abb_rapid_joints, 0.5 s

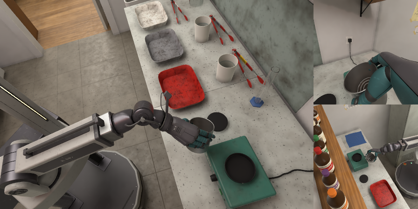R joints -46 102 24 -35 -51 81, 569 435 213, 35 49 -79, 93 -29 23, 86, tips 14 -6 123, 21 97 121, 4 93 123, -12 91 120, -28 91 103. Torso joints 596. Camera 655 152 903, -36 38 -85, 86 50 -14
MoveAbsJ [-45.8,101.7,24.5,-35.3,-51.1,80.9], vmax, fine, tool0;
g_MoveTo 86.2;
Set_thumb [13.9,-6.1,122.5];
Set_index [21.1,97.3,120.9];
Set_middle [4.4,92.9,123.0];
Set_ring [-12.4,91.4,119.8];
Set_little [-28.4,91.3,103.5];
Set_torso [595.9];

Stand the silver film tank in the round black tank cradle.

MoveAbsJ [-42.7,98.9,48.3,-43.9,-46.8,106.7], vmax, fine, tool0;
g_MoveTo 71.3;
Set_thumb [16.6,40.9,118.5];
Set_index [21.1,75.3,123.9];
Set_middle [4.1,77.7,122.0];
Set_ring [-11.7,86.3,120.2];
Set_little [-28.3,91.3,103.7];
